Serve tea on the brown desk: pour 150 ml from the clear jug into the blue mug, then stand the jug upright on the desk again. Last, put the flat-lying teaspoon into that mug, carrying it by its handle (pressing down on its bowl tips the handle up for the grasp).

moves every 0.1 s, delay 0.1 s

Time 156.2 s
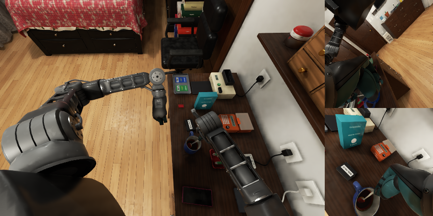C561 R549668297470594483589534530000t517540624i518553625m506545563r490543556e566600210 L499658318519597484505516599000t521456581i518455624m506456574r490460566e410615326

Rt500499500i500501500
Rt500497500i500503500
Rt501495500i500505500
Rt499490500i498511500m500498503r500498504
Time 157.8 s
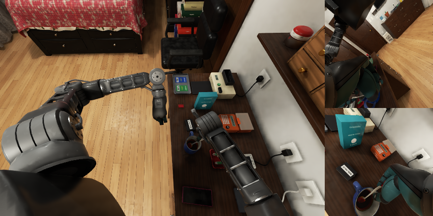C561 R549668297470594483589534530010t515529625i515565625m507543573r490540566e566600210 L499658318519597484505516599000t521456581i518455624m506456574r490460566e410615326

R504482503
R506478503
R512473501
R519470498
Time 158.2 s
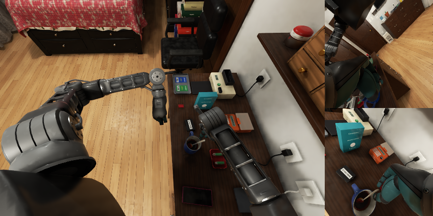C561 R551660298470594483589534530010t515529625i515565625m507544574r490540566e567597210 L499658318519597484505516599000t521456581i518455624m506456574r490460566e410615326

R527469494
R530471492
R526477492
R520483494
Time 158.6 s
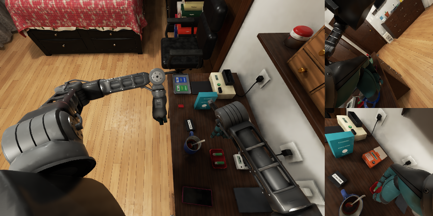C561 R562648295470594483589533530010t515529625i515565625m507544574r490540566e572590207 L499658318519597484505516599000t521456581i518455624m506456574r490460566e410615326

R511491497
R504496499
hold
hold
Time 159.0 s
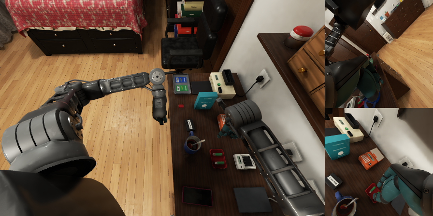C561 R566645294470594483589534530010t515529625i515565625m507544574r490540566e575588204 L499658318519597484505516599000t521456581i518455624m506456574r490460566e410615326

hold
hold
hold
hold
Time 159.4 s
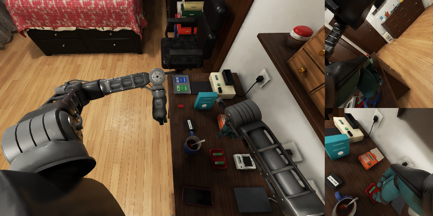C561 R566645294470594483589534530010t515529625i515565625m507544574r490540566e575588204 L499658318519597484505516599000t521456581i518455624m506456574r490460566e410615326

hold
hold
hold
hold
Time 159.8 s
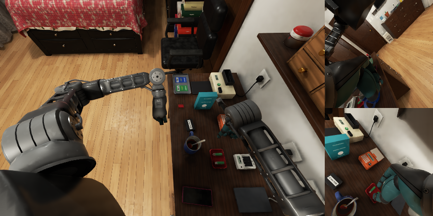C561 R566645294470594483589534530010t515529625i515565625m507544574r490540566e575588204 L499658318519597484505516599000t521456581i518455624m506456574r490460566e410615326

hold
hold
hold
hold
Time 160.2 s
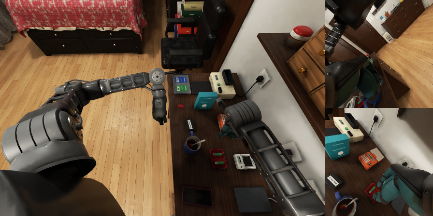C561 R566645294470594483589534530010t515529625i515565625m507544574r490540566e575588204 L499658318519597484505516599000t521456581i518455624m506456574r490460566e410615326

done
